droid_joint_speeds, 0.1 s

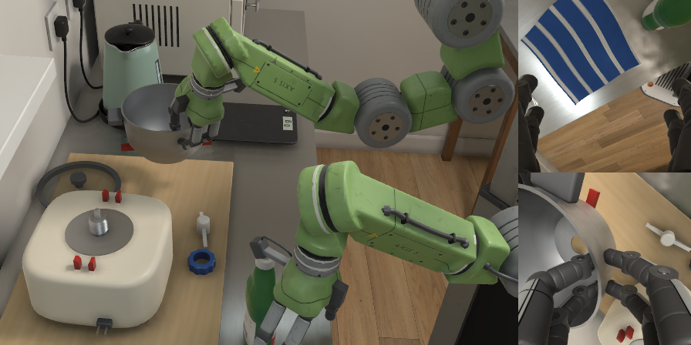R joints 30 -25 85 61 106 137 -2, 404 -488 216, -1 -41 -91, -2 91 -41, 0, tips 18 -8 146, 18 6 146, -18 6 146, -18 -7 146. L joints -26 3 65 52 116 152 162, 519 -16 198, 8 -4 -100, -94 -34 -7, 126, tips 18 74 147, 18 -74 147, -18 -74 147, -18 74 147. Torso joints 820. Base. Camera 921 388 925, -49 -62 -62, -81 58 6

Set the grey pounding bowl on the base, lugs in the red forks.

[-0.23, 0.19, 0.11, 0.14, -0.30, 0.57, -1.25, 1.00, 0.000, 0.000, 0.000, 0.000, 0.000, 0.000, 0.000, 0.000, 0.000, 0.000, 0.000, 0.000, 0.00, 0.01, 0.00, -0.01, -0.01, 0.01, 0.00, 0.00, 0.000, 0.000, 0.000, 0.000, 0.000, 0.000, 0.000, 0.000, 0.000, 0.000, 0.000, 0.000, -0.003, 0.000, 0.000, 0.00]
